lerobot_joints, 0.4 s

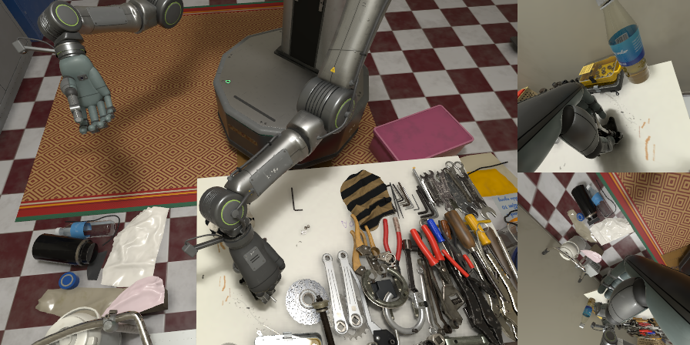R joints 22 10 96 51 -80 134, 692 -113 256, 50 87 0, 0 0 -100, 18, tips 18 38 148, 25 74 149, 5 73 149, -15 75 145, -33 77 130. L joints 30 9 62 -26 -87 85, 684 391 37, 0 -1 -100, -18 -98 1, 24, tips 15 -27 148, 18 -85 150, 7 -52 88, -12 -48 79, -25 -47 71. Torso joints 392. Camera 807 519 830, -40 -34 -85, -64 77 -1
{"right_j1.pos": 21.6, "right_j2.pos": 9.6, "right_j3.pos": 95.9, "right_j4.pos": 50.8, "right_j5.pos": -80.2, "right_j6.pos": 134.1, "right_grip.pos": 16, "right_thumb_x.pos": 18.1, "right_thumb_y.pos": 37.6, "right_thumb_z.pos": 148.2, "right_index_x.pos": 24.9, "right_index_y.pos": 73.7, "right_index_z.pos": 148.8, "right_middle_x.pos": 4.8, "right_middle_y.pos": 73.4, "right_middle_z.pos": 149.3, "right_ring_x.pos": -14.8, "right_ring_y.pos": 74.6, "right_ring_z.pos": 144.8, "right_little_x.pos": -32.9, "right_little_y.pos": 76.7, "right_little_z.pos": 129.9, "left_j1.pos": 29.9, "left_j2.pos": 8.5, "left_j3.pos": 61.5, "left_j4.pos": -26.3, "left_j5.pos": -86.5, "left_j6.pos": 85.0, "left_grip.pos": 21, "left_thumb_x.pos": 15.2, "left_thumb_y.pos": -26.7, "left_thumb_z.pos": 148.0, "left_index_x.pos": 17.8, "left_index_y.pos": -84.9, "left_index_z.pos": 149.6, "left_middle_x.pos": 7.5, "left_middle_y.pos": -51.5, "left_middle_z.pos": 88.4, "left_ring_x.pos": -11.8, "left_ring_y.pos": -47.7, "left_ring_z.pos": 78.9, "left_little_x.pos": -25.2, "left_little_y.pos": -46.6, "left_little_z.pos": 71.1, "t1.pos": 392.0}

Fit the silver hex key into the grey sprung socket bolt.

{"right_j1.pos": 21.6, "right_j2.pos": 9.6, "right_j3.pos": 95.8, "right_j4.pos": 50.7, "right_j5.pos": -80.2, "right_j6.pos": 134.1, "right_grip.pos": 16, "right_thumb_x.pos": 18.0, "right_thumb_y.pos": 37.6, "right_thumb_z.pos": 148.3, "right_index_x.pos": 24.9, "right_index_y.pos": 73.7, "right_index_z.pos": 148.8, "right_middle_x.pos": 4.8, "right_middle_y.pos": 73.4, "right_middle_z.pos": 149.3, "right_ring_x.pos": -14.8, "right_ring_y.pos": 74.5, "right_ring_z.pos": 144.9, "right_little_x.pos": -32.7, "right_little_y.pos": 77.3, "right_little_z.pos": 129.9, "left_j1.pos": 31.9, "left_j2.pos": 8.1, "left_j3.pos": 56.6, "left_j4.pos": -27.0, "left_j5.pos": -90.3, "left_j6.pos": 94.5, "left_grip.pos": 7, "left_thumb_x.pos": 17.5, "left_thumb_y.pos": -33.7, "left_thumb_z.pos": 147.0, "left_index_x.pos": 17.1, "left_index_y.pos": -81.4, "left_index_z.pos": 148.4, "left_middle_x.pos": 7.4, "left_middle_y.pos": -51.9, "left_middle_z.pos": 88.8, "left_ring_x.pos": -11.9, "left_ring_y.pos": -47.4, "left_ring_z.pos": 78.7, "left_little_x.pos": -25.2, "left_little_y.pos": -47.0, "left_little_z.pos": 70.8, "t1.pos": 391.4}
